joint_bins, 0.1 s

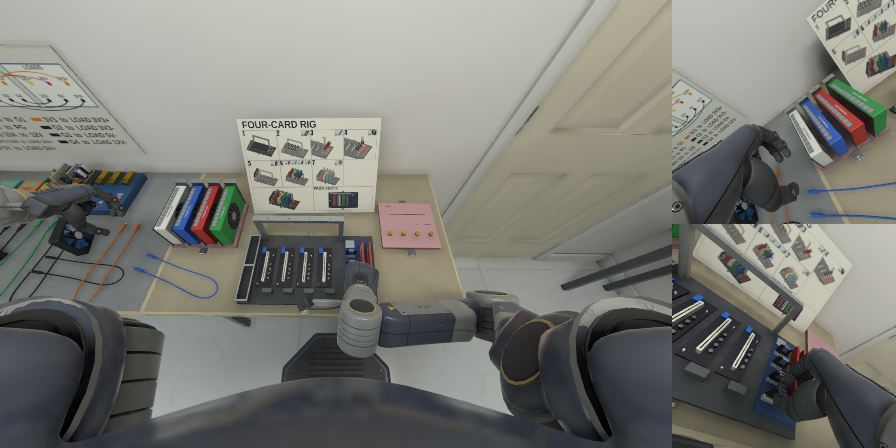R joints 39 29 -123 124 -18 -111 90, 285 -43 60, 6 -3 -100, 99 -15 6, 0, tips 16 39 124, 18 56 125, 6 45 63, -10 43 56, -21 40 54. L joints 103 71 -72 92 81 -73 -17, 391 532 208, 0 0 -100, -100 0 0, 37, tips 15 -21 124, 24 -73 125, 7 -73 125, -10 -40 66, -22 -39 60. Torso joints 619. Base. Head 0 57. Camera 102 2 647, 54 0 -84, 0 -100 0

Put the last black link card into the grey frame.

129 128 127 127 128 129 129 0 128 128 128 128 128 128 128 128 128 128 128 128 128 128 128 128 128 128 128 128 128 128 98 128 128 128 128 128 128 128 128 128 128 128 128 128 128 128 128 128 128 128 128 128
